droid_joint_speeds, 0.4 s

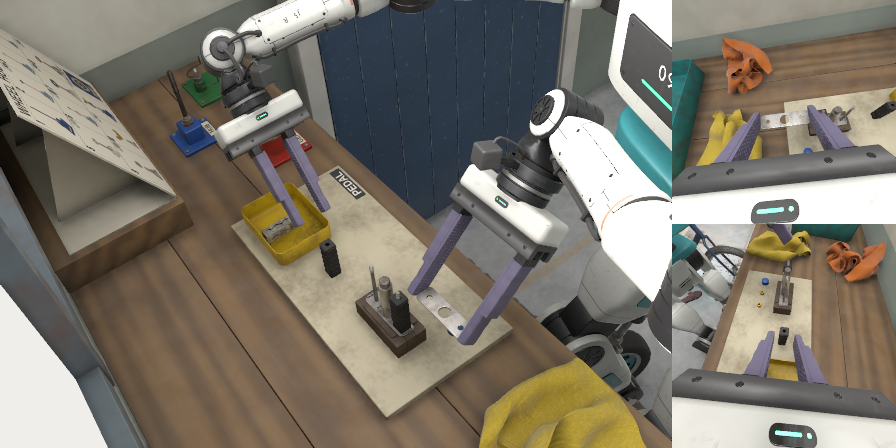R joints 95 28 -105 38 -34 92 -99, 577 -168 118, -21 66 -72, 95 30 0, 34. L joints 110 19 -101 123 -114 100 120, 467 90 153, 66 22 -72, 32 -95 0, 82. Torso joints 302. Camera 635 570 876, -8 -67 -73, -95 27 -14

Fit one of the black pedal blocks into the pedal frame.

[-0.03, 0.01, 0.00, 0.05, 0.00, -0.06, 0.02, 0.69, 0.00, 0.00, 0.00, 0.00, 0.00, 0.00, 0.00, 0.44, 0.000]
